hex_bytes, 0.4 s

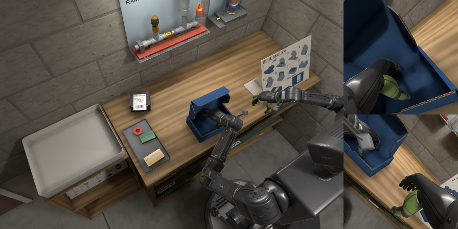R 502 1071 688, 3 100 -4, -67 5 74, 62, tips 15 8 124, 21 85 125, 4 85 125, -13 86 122, -27 88 109. L 250 1151 658, -9 99 15, 54 17 -83, 73, tips 15 -6 127, 21 -92 127, 4 -96 125, -13 -94 122, -28 -94 107. Base. Camera 1990, 0 86 51, 100 0 0

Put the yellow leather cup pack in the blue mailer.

80080080080080080059F8008008008008008008008008008008008008008008008029CF5468478048014908027EE7F27FF82A7F680183380080182B80080381F80F800800800
